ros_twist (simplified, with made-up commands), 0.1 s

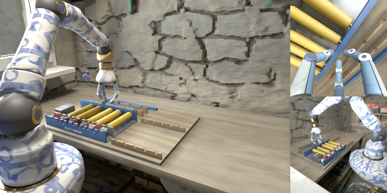R 537 125 80, -9 -1 -100, 100 2 -9, 26, tips 0 -22 146, 18 11 146, -18 11 146. Base. Camera -223 -541 433, 81 49 -32, 51 -86 -3

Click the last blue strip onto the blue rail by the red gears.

twist: {linear: {x: 0.058, y: -0.003, z: 0.021}, angular: {x: 0.07, y: -0.04, z: 1.29}}
gripper: {position: 0.033}
thumb: {thumb_x: 0.000, thumb_y: 0.000, thumb_z: 0.000}
index: {index_x: 0.000, index_y: 0.000, index_z: 0.000}
middle: {middle_x: 0.000, middle_y: 0.000, middle_z: 0.000}
cmd_vel: {linear: {x: 0.000, y: 0.000}, angular: {z: 0.00}}
